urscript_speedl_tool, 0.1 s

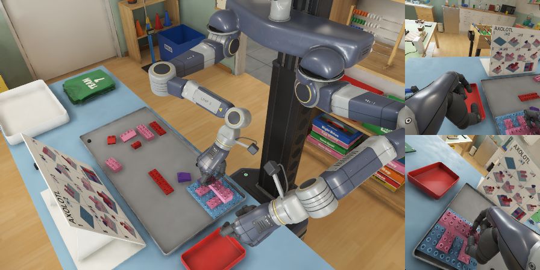R 2 802 659, 0 100 1, -81 0 -59, 8, tips 17 31 107, 18 62 108, 6 45 63, -10 42 56, -22 42 51. L 46 700 449, -40 73 56, 74 -10 66, 15, tips 17 -26 107, 17 -67 108, 6 -44 74, -10 -40 66, -22 -39 59. Base. Camera 1649, -3 67 74, 100 4 0

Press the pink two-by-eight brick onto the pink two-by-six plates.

speedl(in_tool([0.006, 0.004, 0.041, -0.02, 0.01, -0.06]), a=5) # right
rq_move(255) # right
set_thumb([0.000, 0.000, 0.000]) # right
set_index([0.000, 0.000, 0.000]) # right
set_middle([0.000, 0.000, 0.000]) # right
set_ring([0.000, 0.000, 0.000]) # right
set_little([0.000, 0.000, 0.000]) # right
speedl(in_tool([0.000, 0.000, 0.000, 0.00, 0.00, 0.00]), a=5) # left
rq_move(215) # left
set_thumb([0.000, 0.000, 0.000]) # left
set_index([0.000, 0.000, 0.000]) # left
set_middle([0.000, 0.000, 0.000]) # left
set_ring([0.000, 0.000, 0.000]) # left
set_little([0.000, 0.000, 0.000]) # left
set_base([0.000, 0.000, 0.00])
